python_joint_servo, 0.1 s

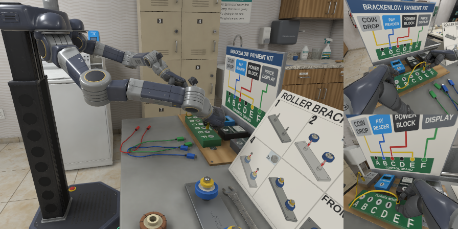R joints 51 71 -75 34 118 -61 -22, 646 -371 82, -1 66 -75, 100 0 0, 0, tips 14 36 125, 16 58 127, 7 45 65, -10 42 58, -21 41 52. L joints 0 71 -77 71 44 -52 82, 565 -193 140, -5 -57 -82, -100 9 0, 72, tips 15 12 123, 15 -106 124, 6 -44 75, -10 -40 66, -21 -39 60. Torso joints 569. Base. Camera 338 -1152 426, 18 92 -35, 98 -20 0
right.servo_j([0.895, 1.232, -1.306, 0.597, 2.066, -1.064, -0.380])
right.gripper.move(0.000)
right.move_thumb(0.014, 0.036, 0.125)
right.move_index(0.016, 0.058, 0.127)
right.move_middle(0.007, 0.045, 0.065)
right.move_ring(-0.010, 0.042, 0.058)
right.move_little(-0.021, 0.041, 0.052)
left.servo_j([0.005, 1.238, -1.343, 1.236, 0.760, -0.902, 1.424])
left.gripper.move(0.072)
left.move_thumb(0.015, 0.012, 0.123)
left.move_index(0.015, -0.106, 0.124)
left.move_middle(0.006, -0.044, 0.075)
left.move_ring(-0.010, -0.040, 0.066)
left.move_little(-0.021, -0.039, 0.060)
torso.move(0.569)
base.move(0.000, 0.000, 0.000)

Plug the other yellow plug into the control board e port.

right.servo_j([0.893, 1.224, -1.304, 0.591, 2.064, -1.062, -0.389])
right.move_thumb(0.016, 0.047, 0.122)
right.move_index(0.017, 0.047, 0.124)
right.move_little(-0.021, 0.042, 0.052)
left.move_index(0.016, -0.106, 0.124)
left.move_middle(0.006, -0.043, 0.075)
